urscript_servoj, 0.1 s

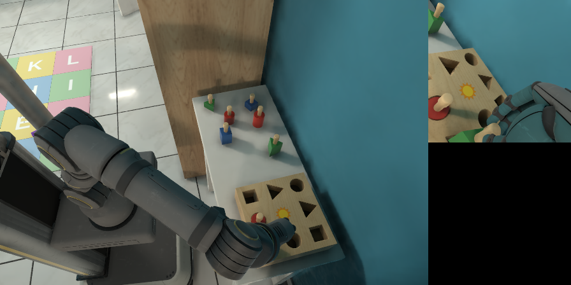R joints 24 12 -14 91 38 62 -71, 475 -185 137, 0 0 -100, 94 35 0, 8, tips 13 29 104, 19 50 105, 5 49 105. Torso joints 327. Base. Camera 355 -315 725, 3 55 -84, 100 -10 -3
servoj([0.4158, 0.2057, -0.2472, 1.5831, 0.6715, 1.0748, -1.2468])
rq_move(229)
set_thumb([0.013, 0.029, 0.104])
set_index([0.019, 0.050, 0.105])
set_middle([0.005, 0.049, 0.105])
set_torso([0.327])
set_base([0.000, 0.000, 0.0000])

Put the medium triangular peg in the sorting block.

servoj([0.4382, 0.2003, -0.2457, 1.6146, 0.7354, 1.0660, -1.2886])
rq_move(255)
set_thumb([0.013, 0.038, 0.101])
set_index([0.018, 0.044, 0.103])
set_middle([0.005, 0.046, 0.103])
set_base([0.000, 0.000, 0.0001])
